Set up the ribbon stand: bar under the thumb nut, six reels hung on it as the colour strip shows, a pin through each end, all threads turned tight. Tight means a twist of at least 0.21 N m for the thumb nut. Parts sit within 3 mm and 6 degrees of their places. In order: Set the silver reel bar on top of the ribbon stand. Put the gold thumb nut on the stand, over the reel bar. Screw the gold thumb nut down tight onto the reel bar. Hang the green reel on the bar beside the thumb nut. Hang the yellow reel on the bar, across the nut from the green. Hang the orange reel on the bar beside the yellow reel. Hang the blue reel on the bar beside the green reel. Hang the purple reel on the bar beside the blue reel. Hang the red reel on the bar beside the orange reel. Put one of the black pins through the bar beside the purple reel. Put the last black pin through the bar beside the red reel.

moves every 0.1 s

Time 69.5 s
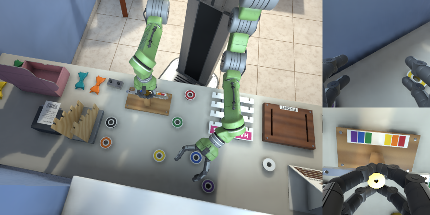C569 R486720351500600500600500492000t519494646i518506646m482507646r482493646e500672426 L529721268434550444436500577087t518552647i518448647m482449647r482551647e583699379

R500498501500556500500e499500499
R500498501500556500500e499501498
R499498501499556500500e499499500
R499498501499555500500e500499499
R499498501500555500500e499499499
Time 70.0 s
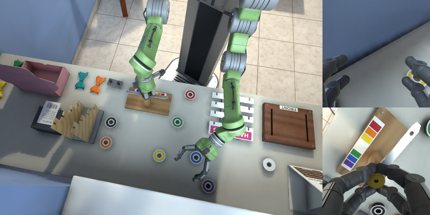C569 R486720351500600500547500412000t519494646i518506646m482506646r482493646e500672426 L529721268434550444436500576087t518552647i518448647m482449647r482551647e583700379

R499498501500556500500e499500499
R499499501500556500500e500500499
R500498501499556500500e500500499
R500498501499556500500e500499499
R500499501500556500500e500500499
